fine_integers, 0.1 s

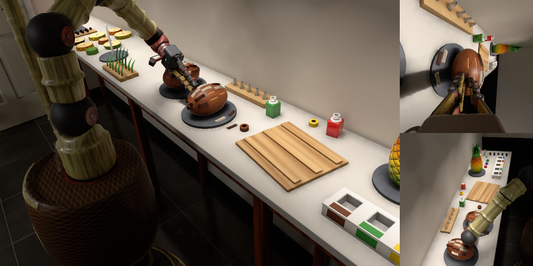R 478 169 953, 19 -83 -53, 12 -51 85, 11. Base. Camera 40 -921 1510, 31 77 -55, 89 -44 -11
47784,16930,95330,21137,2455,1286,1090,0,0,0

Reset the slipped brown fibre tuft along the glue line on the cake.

47701,17336,95621,21143,2453,1292,879,1,12,-1
